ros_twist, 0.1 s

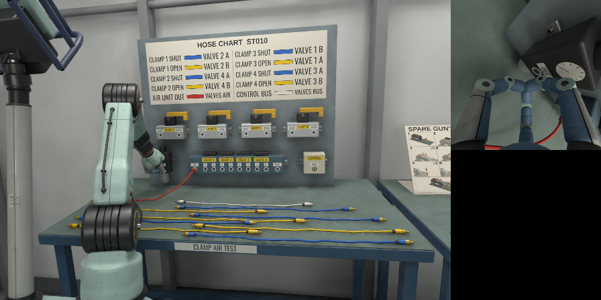R 641 131 95, 67 -7 -74, 27 -91 32, 0, tips 0 -9 133, 8 2 131, -5 4 133. Base. Camera -706 -402 463, 97 16 -19, 15 -99 -4

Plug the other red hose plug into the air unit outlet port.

twist: {linear: {x: 0.000, y: 0.000, z: 0.000}, angular: {x: 0.00, y: 0.00, z: 0.00}}
gripper: {position: 0.000}
thumb: {thumb_x: 0.000, thumb_y: 0.000, thumb_z: 0.000}
index: {index_x: 0.000, index_y: 0.000, index_z: 0.000}
middle: {middle_x: 0.000, middle_y: 0.000, middle_z: 0.000}
cmd_vel: {linear: {x: 0.000, y: 0.000}, angular: {z: 0.00}}
